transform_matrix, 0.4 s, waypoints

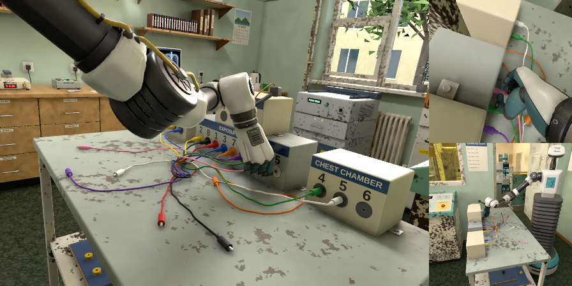R 405 -675 837, 52 -14 -84, -82 -38 -44, 1, tips 16 35 106, 18 58 108, 7 45 62, -10 43 56, -22 42 51. Base. Camera -302 -444 1109, 95 -15 -27, -13 -99 8
matrix: 0.257 -0.816 0.518 0.405 -0.917 -0.375 -0.136 -0.675 0.305 -0.440 -0.844 0.837; gripper: 0.001; thumb: 0.016 0.035 0.106; index: 0.018 0.058 0.108; middle: 0.007 0.045 0.062; ring: -0.010 0.043 0.056; little: -0.022 0.042 0.051
base: 0.000 0.000 0.000

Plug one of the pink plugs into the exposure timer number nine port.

matrix: 0.265 -0.811 0.521 0.405 -0.912 -0.386 -0.136 -0.675 0.312 -0.439 -0.843 0.838; gripper: 0.010; thumb: 0.016 0.027 0.107; index: 0.018 0.065 0.108; middle: 0.007 0.045 0.065; ring: -0.010 0.043 0.058; little: -0.022 0.041 0.053
